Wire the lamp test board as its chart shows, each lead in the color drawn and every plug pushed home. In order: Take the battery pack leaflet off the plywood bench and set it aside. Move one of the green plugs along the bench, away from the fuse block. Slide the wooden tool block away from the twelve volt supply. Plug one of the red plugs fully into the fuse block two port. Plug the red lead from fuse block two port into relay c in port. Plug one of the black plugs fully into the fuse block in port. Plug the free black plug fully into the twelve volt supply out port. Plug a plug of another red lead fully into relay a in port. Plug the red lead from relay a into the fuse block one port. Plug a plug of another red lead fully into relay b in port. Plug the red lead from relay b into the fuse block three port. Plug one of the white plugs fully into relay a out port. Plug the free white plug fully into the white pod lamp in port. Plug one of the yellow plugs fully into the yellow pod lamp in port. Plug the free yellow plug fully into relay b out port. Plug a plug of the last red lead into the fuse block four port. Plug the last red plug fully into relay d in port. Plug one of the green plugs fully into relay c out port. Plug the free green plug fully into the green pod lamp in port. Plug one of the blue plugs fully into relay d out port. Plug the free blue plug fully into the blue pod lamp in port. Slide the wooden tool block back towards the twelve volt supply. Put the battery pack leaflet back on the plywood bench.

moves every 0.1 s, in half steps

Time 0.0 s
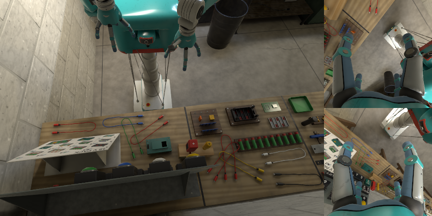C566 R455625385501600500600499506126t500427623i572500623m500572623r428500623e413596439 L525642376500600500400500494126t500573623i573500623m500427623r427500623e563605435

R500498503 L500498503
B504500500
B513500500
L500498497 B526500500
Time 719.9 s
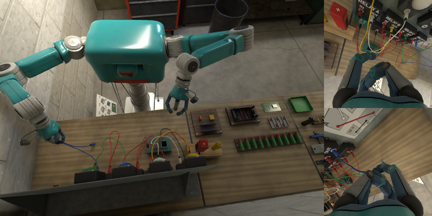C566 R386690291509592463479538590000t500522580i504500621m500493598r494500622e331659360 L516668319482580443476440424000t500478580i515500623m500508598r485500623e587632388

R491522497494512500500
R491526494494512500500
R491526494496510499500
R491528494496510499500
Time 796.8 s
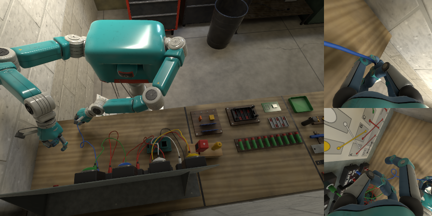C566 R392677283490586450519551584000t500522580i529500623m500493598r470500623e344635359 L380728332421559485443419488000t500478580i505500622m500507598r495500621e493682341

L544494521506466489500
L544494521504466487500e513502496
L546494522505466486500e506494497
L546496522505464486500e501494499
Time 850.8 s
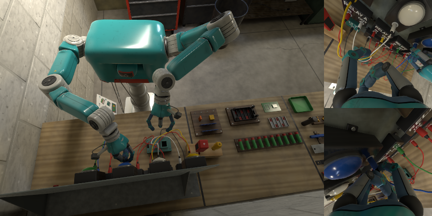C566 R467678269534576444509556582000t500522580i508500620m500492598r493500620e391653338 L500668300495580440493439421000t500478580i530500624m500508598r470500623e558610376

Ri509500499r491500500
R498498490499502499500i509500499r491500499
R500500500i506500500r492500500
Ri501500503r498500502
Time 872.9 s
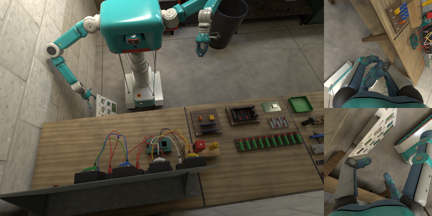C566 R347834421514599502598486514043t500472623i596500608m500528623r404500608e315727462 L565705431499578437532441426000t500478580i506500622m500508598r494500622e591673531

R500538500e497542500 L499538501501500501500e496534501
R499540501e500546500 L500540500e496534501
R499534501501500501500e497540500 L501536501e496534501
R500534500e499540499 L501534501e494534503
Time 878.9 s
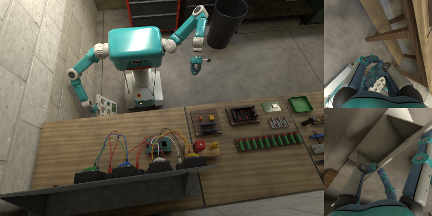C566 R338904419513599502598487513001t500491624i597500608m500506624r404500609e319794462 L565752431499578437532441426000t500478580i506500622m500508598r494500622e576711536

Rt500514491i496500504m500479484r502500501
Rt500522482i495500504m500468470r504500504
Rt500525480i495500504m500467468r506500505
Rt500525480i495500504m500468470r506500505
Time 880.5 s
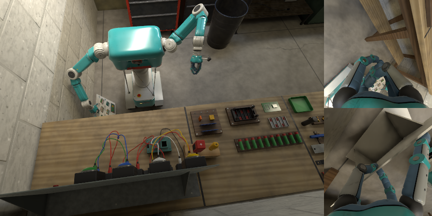C566 R338901418513599502598486513000t500492623i593500612m500502621r411500615e319793462 L564750431499578437531441426000t500478580i506500622m500508599r494500622e575709536

R499464499e503470508 L500466503e497458503
R500456500m500472474e501464507 L501458501499500501500e500454503
R500448500e500458508 L500450500e500452503
R500446500e499456507 L499448501e501452501
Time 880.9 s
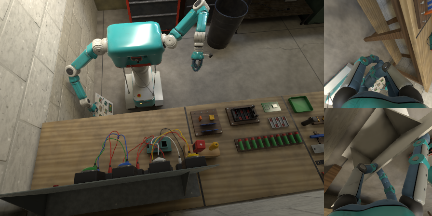C566 R338893418513599501598487513000t500491623i593500612m500501621r412500615e319786464 L564742432498577437532440426000t500478580i506500622m500508598r494500622e575699537

R500448500e501458507 L500452503e501454501
R500454500e503462506 L501456501e503454500
R500456500t500527478i495500504m500473475r506500504e503464506 L501458501499500499500e503456500
R500456500e503462506 L499458501e503458500
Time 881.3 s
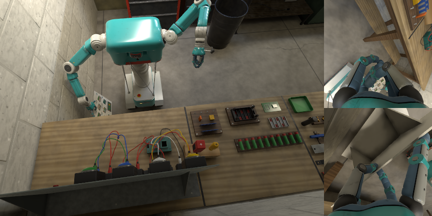C566 R338882417513599501598487513000t500491623i593500612m500501621r412500615e319777465 L565731432499577436531440426000t500478580i506500622m500508598r494500622e576690537

R500458503e504464504 L499460501e504458499
R500458503i493500505m500473476e504464504 L500460500e504456499
R500456500e504464504 L501458501e504456499
R500454500e503462506 L501456501e504458499
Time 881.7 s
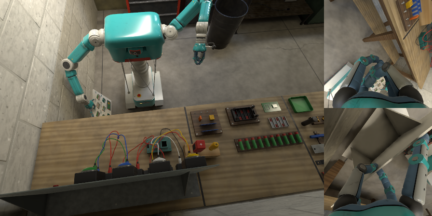C566 R338874418513599501598487513000t500491623i592500612m500501621r412500615e320769466 L564722432499577437531440426000t500478580i506500622m500508598r494500622e576680537

R499456501i495500504e503462506 L501456501e504458499
R500458500e504462504 L500460503e504458499
R501454501e503460503 L499456501e504456499
R500454500t500527477i493500505m500474477e503460503 L499458501e504456499
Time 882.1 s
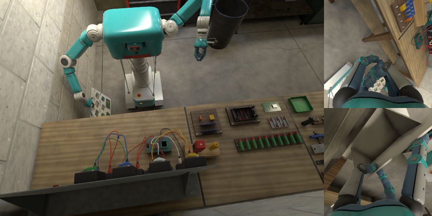C566 R338865418513599501598487513000t500491623i592500612m500501621r412500615e321761467 L564713432499577436531440426000t500478580i506500622m500508598r494500622e577671537

R499454501e501458504 L500456500e504456499
R500454503e503460503 L501456501e504458499
R501452501i495500504e503458503 L501454501e504458499
R501456501e504460501 L500458500e503456497
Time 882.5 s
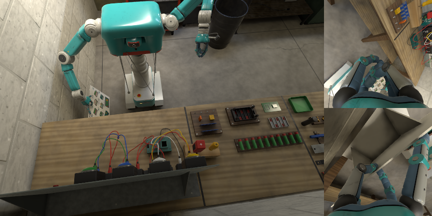C566 R338857418513599501598487513000t500491623i592500612m500501621r412500615e322752468 L565705432499577436531440426000t500478580i506500622m500508598r494500622e578662537

R500456500e503460503 L500458500e503458497
R500458500t500528477i493500505m500474478e503462503 L500458500501500501500e504460499
R499454501e503460503 L500456503e504460499
R500456503e503460503 L500458503e503458500
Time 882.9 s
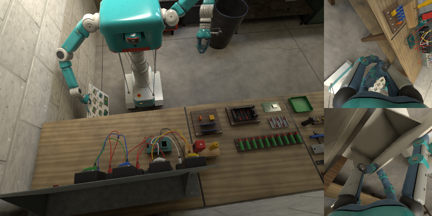C566 R338847418513599501598487513000t500491623i592500612m500501621r412500615e322743468 L564695432499578437532441426000t500478580i506500622m500508598r494500622e579653536

R500456500i495500504e504460501 L500458500e501458499
R501456501e501460501 L500458500e501460499
R499456501e501462501 L500458500e503460500
R499454501i493500505m500475478e501460501 L501456501e503458500
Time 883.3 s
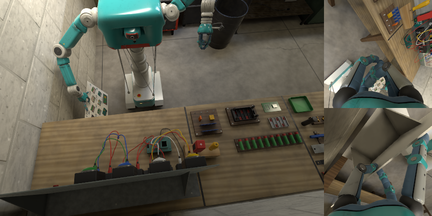C566 R337839418513599501598487513000t500491623i592500612m500501621r412500615e323735468 L564688431499578437532441426000t500478580i506500622m500508598r494500622e579644536

R500454503501500499500e504460501 L501456501e501458499
R501454501e503460500 L500458500e501456499
R501458501t500528476i495500504m500475479e503462500 L499460501e501458499
R499462501e506464500 L499462501e501458499
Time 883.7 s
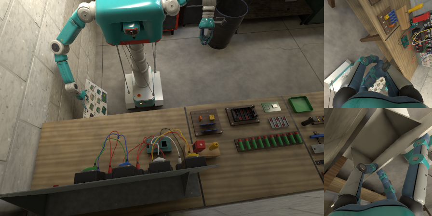C566 R338830418514599501598486513000t500491623i592500612m500501621r412500615e324726469 L564678431499578437532441426000t500478580i506500622m500508598r494500622e580635536

R499468501e510470498 L501470501e501458499
R500476503i493500505e507480499 L501480501e499470499
R501486501e503490500 L500488500e499484499
Le499496499
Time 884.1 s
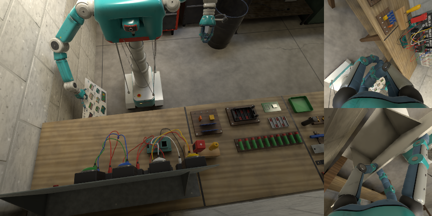C566 R338827419514599501598486513000t500491623i592500612m500501621r412500615e325722468 L564675431499578437532441426000t500478580i506500622m500508598r494500622e580629535

Ri495500504
hold
hold
Ri493500505m500476480
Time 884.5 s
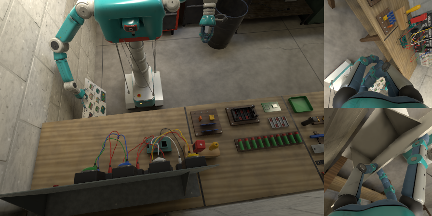C566 R338827419514599501598486513000t500491623i592500612m500501621r412500615e325722469 L564675431499578437532441426000t500478580i506500622m500508599r494500622e580629535

R506488500
R516476498500496500500
R528460497500492500500t500529475i495500504
R542444497500490500500
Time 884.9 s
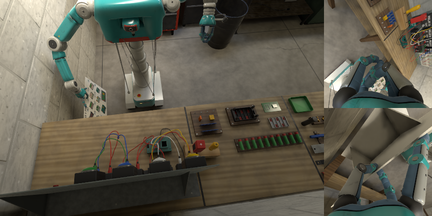C566 R341823418513599502598486516000t500491623i592500612m500501621r412500615e323719468 L564675431499578437532441426000t500478580i506500622m500508598r494500622e580629535

R552430495500488500500
R558422492501486499500i493500505
R561420492501484499500
R562420494501484499500
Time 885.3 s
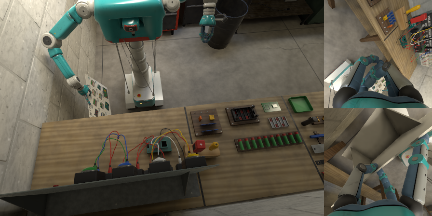C566 R355805417513599504595487528000t500491623i592500612m500501621r412500615e319711467 L564675431499578437532441426000t500478580i506500622m500508598r494500622e580629535

R562420494500484500500i495500504m500476481
R559418494499484499500
R556416494500482497500
R552414495501480499500i493500505
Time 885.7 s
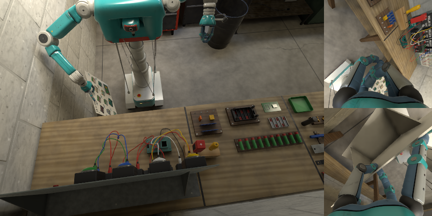C566 R367788415513599505591486540000t500491623i592500612m500501622r412500615e318704463 L564675431499578437532441426000t500478580i506500622m500508598r494500622e580629535

R548410497501480499500
R542410497501478499500
R537406497500474500500t500529474i495500504
R530404495500472500500
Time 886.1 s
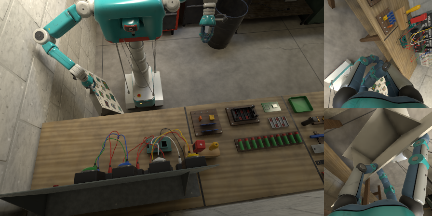C566 R375772415512599507584487553000t500491623i592500612m500501622r412500615e318697458 L564675431499578437532441426000t500478580i506500622m500508598r494500622e580629535

R525402497501472499500
R520402500501470499500i493500505m500477481
R513400501500470500500e498448484
R508400500500468500500
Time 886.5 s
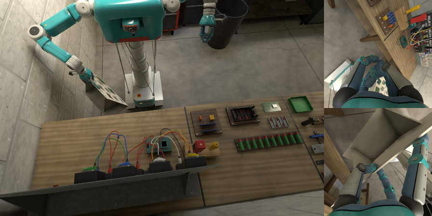C566 R379751414510599509570487570000t500491623i592500612m500501622r412500615e318688454 L564675431499578437532441426000t500478580i506500622m500508598r494500622e580629535

R503400500501466499500i495500504
R500400500501466499500
R499402501503468500500
R499402501501468501500i493500505m500477482
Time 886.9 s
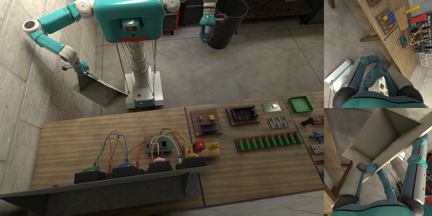C566 R379730414507599512550486586000t500491623i592500612m500501622r412500615e318678452 L564675431499578437532441426000t500478580i506500622m500508598r494500622e580629535

R500400500500466500500
R500402500501466499500
R499400501501468499500i495500504
R499400501500468500500e514448489
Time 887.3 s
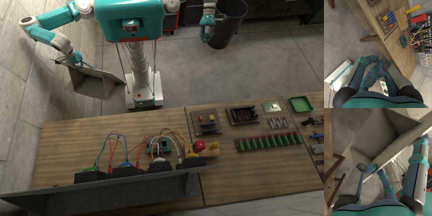C566 R379707415504599513524486596000t500491623i592500612m500501622r412500615e320670450 L564675431499578437532441426000t500478580i506500622m500508598r494500622e580629535

R499402501501466501500e514428494
R500400503501466501500t500529473i493500505e517422497
R500402503500468500500e516430501
R499408501500470500500e516440501
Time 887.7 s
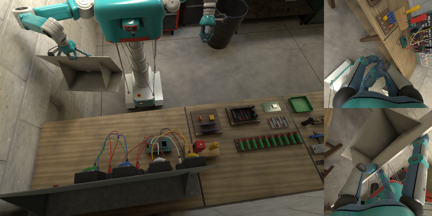C566 R379687415500599514499486599000t500491622i592500612m500501622r412500615e323655449 L565675431499578437532441426000t500478580i506500622m500508598r494500622e580629535

R499420501501474499500i495500504m500478483e517450500 L500498503
R501432501501478499500e516458501
R501444501500482500500e514464503
R499458501501486501500i493500505e510474501
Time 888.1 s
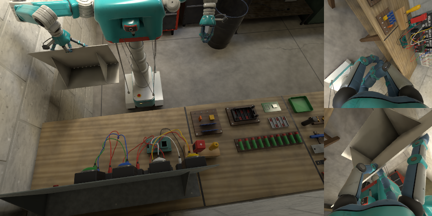C566 R379674415498599514483486598000t500491622i592500612m500501622r412500615e326645450 L565675431499578437532441426000t500478580i506500622m500508598r494500622e580629535

R499472501501492501500e508482500
hold
R501494501i495500504
hold
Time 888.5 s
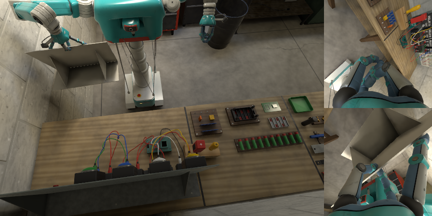C566 R379672415498599514481486597000t500491622i592500612m500501622r412500615e327643450 L565675431499578437532441426000t500478580i506500622m500508599r494500622e580629535

hold
Rt500530473i493500505
hold
hold
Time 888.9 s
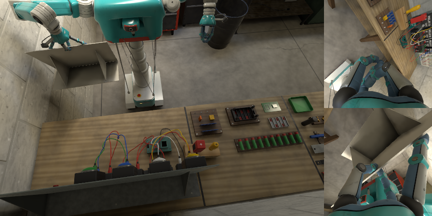C566 R379672415498599514481486597000t500491622i592500612m500501622r412500615e327643450 L565675431499578437532441426000t500478580i506500622m500508598r494500622e580629536

R499498504i495500504
hold
hold
Ri493500505m500479484
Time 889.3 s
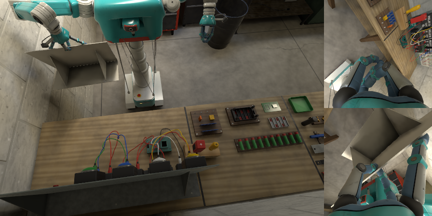C566 R379672415498599514481486597000t500491622i592500612m500501622r412500615e327643450 L565675431499578437532441426000t500478580i506500622m500508598r494500622e580629535

hold
B504500500
Ri495500504 B513500500
B523500500
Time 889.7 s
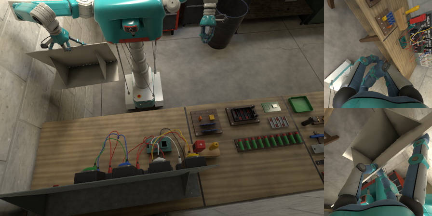C566 R379672414498599514481486597000t500491622i592500612m500501622r412500615e327643448 L565675430499577437532440426000t500478580i506500622m500508599r494500622e580629533

B533500500
Ri493500505 B542500500
R500496497 B550500500
B558500500
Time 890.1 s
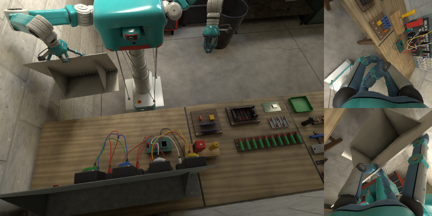C566 R381672393498599514481486597000t500491622i592500612m500501622r412500615e329643430 L567675409499578437532440426000t500478580i506500622m500508598r494500622e582629516

Ri495500504 B563500499
B567500499
B568500499
Ri493500505 B568500499
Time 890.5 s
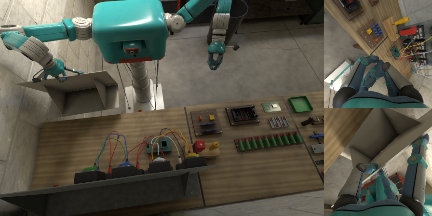C566 R384672363498599514481486597000t500491622i592500612m500501622r412500615e332643402 L570675380499578437532441426000t500478580i506500622m500508599r494500622e585629488

B565500499
B563500499
Rt500530472i495500504 B556500499
B549500499
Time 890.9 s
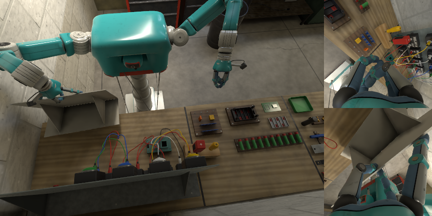C566 R387672338498599514481485597000t500491622i592500612m500501622r412500615e335643376 L573675354499578437532441426000t500478580i506500622m500508598r494500622e588629461

B541500499
Ri493500505m500480485 B531500499
B521500499
B510500499
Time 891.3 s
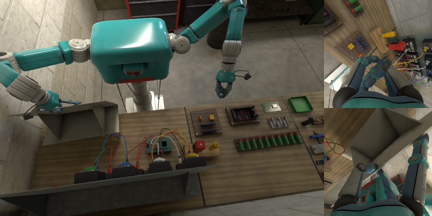C566 R388672326497599514482485597000t500491622i592500612m500501622r412500615e336643363 L574675342498578437532441426000t500478580i506500622m500508598r494500622e589629447

Ri494500504
hold
hold
hold
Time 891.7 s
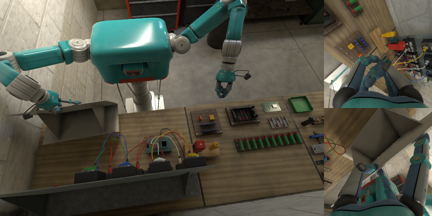C566 R388672327498599514482486597000t500491622i592500612m500502622r412500615e336643362 L574675342498578437532441426000t500478580i506500622m500508598r494500622e589629446

hold
hold
hold
hold
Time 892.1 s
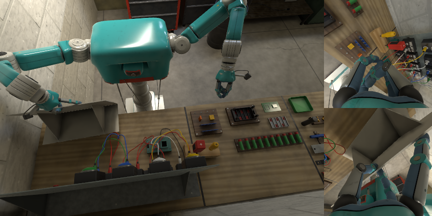C566 R388672327498599514482486597000t500491622i592500612m500502622r412500615e336643362 L574675342498578437532441426000t500478580i506500622m500508598r494500622e589629447

hold
hold
hold
hold
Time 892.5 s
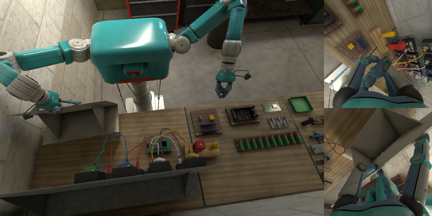C566 R388672327498599514482486597000t500491622i592500612m500502622r412500615e336643362 L574675342498578437532441426000t500478580i506500622m500508599r494500622e589629447

hold
hold
hold
hold
